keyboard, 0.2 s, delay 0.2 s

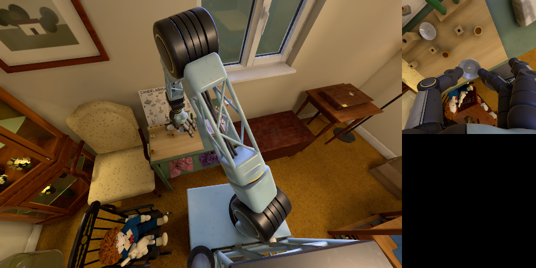R -141 788 612, 1 100 0, 94 -1 -35, 32, tips 0 -25 175, 30 95 176, 0 31 178, -30 94 176. Base. Head -7 54. Camera 1740, 0 81 58, 100 0 0

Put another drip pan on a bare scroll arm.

> d48 r23 w1 x15
